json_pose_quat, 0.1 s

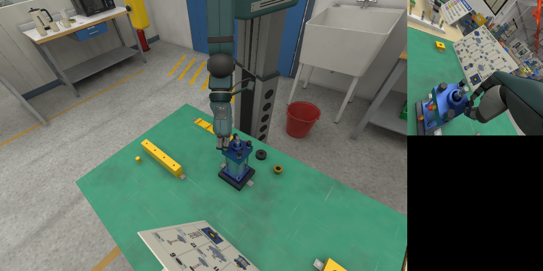R 388 474 183, 0 0 -100, 59 81 0, 11, tips 15 28 124, 17 62 125, 7 45 75. Base. Camera 581 817 645, -24 -65 -72, -89 45 -11
{"arm": {"position": [0.388, 0.474, 0.183], "rotation": [0.002, 0.309, 0.951, 0.000], "gripper": 0.011, "thumb": [0.015, 0.028, 0.124], "index": [0.017, 0.062, 0.125], "middle": [0.007, 0.045, 0.075]}, "base": [0.000, 0.000, 0.000]}

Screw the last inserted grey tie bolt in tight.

{"arm": {"gripper": 0.005, "thumb": [0.002, 0.033, 0.124], "index": [0.029, 0.057, 0.125]}}
